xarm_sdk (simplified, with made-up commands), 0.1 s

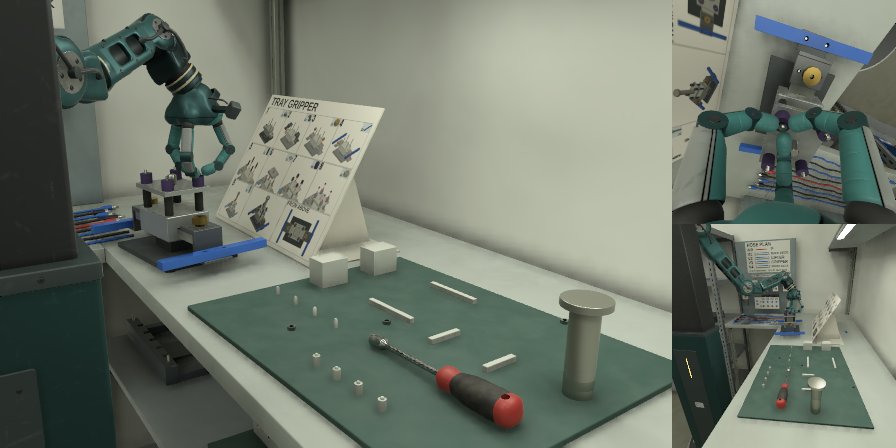R 384 -402 147, 0 1 -100, 9 100 1, 14, tips 0 -16 137, 13 7 137, -13 8 137. Base. Camera -711 -11 361, 82 -51 -26, -53 -85 0
arm.set_servo_cartesian([384.3, -402.0, 146.8, 179.7, 0.0, 174.8])
arm.set_gripper_position(81)
arm.move_thumb(0.0, -15.7, 136.7)
arm.move_index(12.9, 7.5, 137.1)
arm.move_middle(-13.3, 7.7, 136.8)
base.move(0.0, 0.0, 0.0)

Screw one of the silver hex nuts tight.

arm.set_servo_cartesian([384.8, -402.3, 146.7, 179.7, 0.0, 174.8])
arm.set_gripper_position(72)
arm.move_thumb(0.0, -12.7, 136.7)
arm.move_index(10.5, 5.9, 137.1)
arm.move_middle(-10.8, 6.3, 136.7)
base.move(0.1, 0.0, 0.0)
